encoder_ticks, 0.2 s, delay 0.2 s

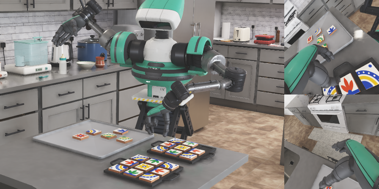R joints 21 122 20 129 -88 83 -24, 415 -317 420, 77 23 -59, 4 -95 -31, 96, tips 15 -12 123, 21 106 124, 4 106 125, -13 107 122, -28 104 102. L joints 74 49 -75 82 114 -77 -74, 486 174 64, 0 -1 -100, 21 98 -1, 51, tips 15 -14 124, 24 -79 126, 6 -80 126, -10 -41 64, -22 -40 55. Torso joints 324. Base. Camera 2230 836 632, -90 -38 -21, -39 92 3
2289,3436,2271,3516,1050,2991,1773,96,15,-12,123,21,106,124,4,106,125,-13,107,122,-28,104,102,2893,2607,1193,2986,3343,1170,1201,51,15,-14,124,24,-79,126,6,-80,126,-10,-41,64,-22,-40,55,324,0,0,2048

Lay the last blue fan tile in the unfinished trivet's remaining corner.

2289,3436,2271,3516,1050,2991,1774,96,15,-12,123,21,106,124,4,106,125,-13,107,122,-28,104,102,2927,2477,1148,3016,3299,1250,1348,51,15,-14,125,24,-80,126,6,-80,126,-10,-40,66,-21,-40,58,324,0,0,2048
